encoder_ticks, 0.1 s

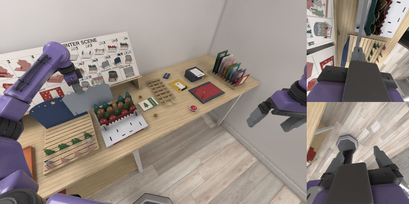R joints 170 65 30 118 -22 -114 75, 400 -320 360, 0 0 -100, 0 -100 0, 94. L joints 77 62 119 72 -51 -134 7, 549 481 254, -1 -1 -100, -77 -64 2, 3. Torso joints 787. Base. Camera 128 13 702, 67 11 -74, 16 -99 0
3982,2784,2386,3385,1801,745,2906,94,2929,2758,3402,2867,1468,523,2122,3,787,0,0,2048

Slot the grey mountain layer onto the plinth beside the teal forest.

3983,2786,2386,3386,1801,745,2906,94,2950,2652,3380,2831,1435,540,2182,0,787,0,0,2048
